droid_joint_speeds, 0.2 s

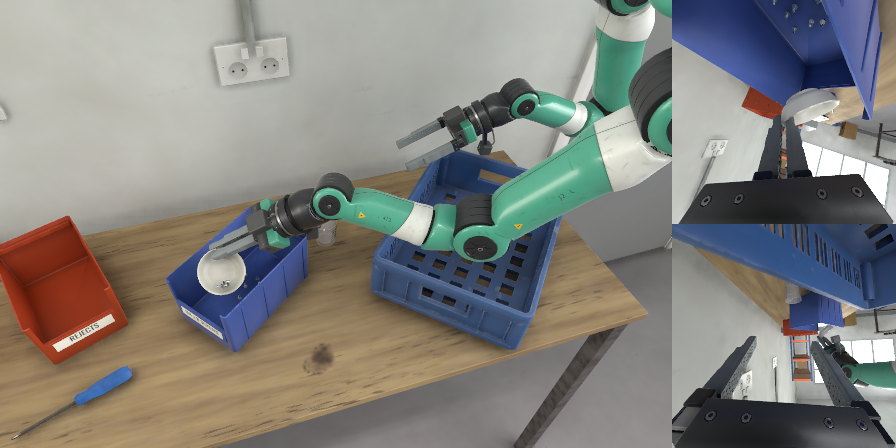R joints -23 -26 140 0 -51 9, 317 -65 198, 83 35 -44, -33 94 13, 80. L joints 0 29 74 -16 -46 45, 615 249 167, 83 20 -52, -44 81 -38, 5. Torso joints 328. Base. Camera 279 761 825, 16 -68 -72, -98 -22 0

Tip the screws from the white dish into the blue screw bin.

[0.00, 0.00, 0.00, 0.00, 0.00, 0.00, 0.00, 0.23, 0.04, -0.35, 0.65, 0.29, 0.13, 1.00, 0.000, 0.000, 0.000, 0.00]
